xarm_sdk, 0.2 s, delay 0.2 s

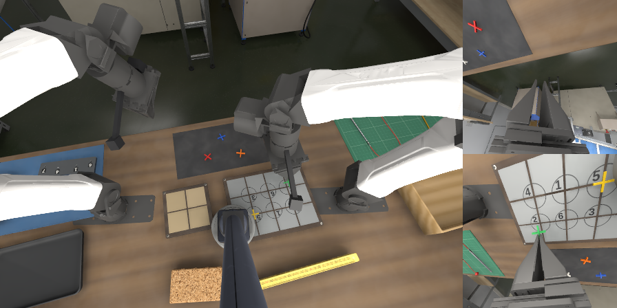R 110 -140 53, 3 -18 -98, -16 97 -18, 2. L 271 203 113, 36 -15 -92, 35 94 -1, 13. Camera -78 7 571, 45 -2 -89, -4 -100 0
right.set_servo_cartesian([110.3, -140.1, 52.9, -169.7, 0.1, -170.7])
right.set_gripper_position(20)
left.set_servo_cartesian([270.7, 202.6, 113.1, -179.5, 23.1, 159.6])
left.set_gripper_position(145)

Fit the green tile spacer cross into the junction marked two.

right.set_servo_cartesian([109.7, -142.5, 44.8, -169.1, 1.2, -170.5])
right.set_gripper_position(0)
left.set_servo_cartesian([270.7, 202.4, 113.3, -179.4, 23.1, 159.5])
left.set_gripper_position(143)
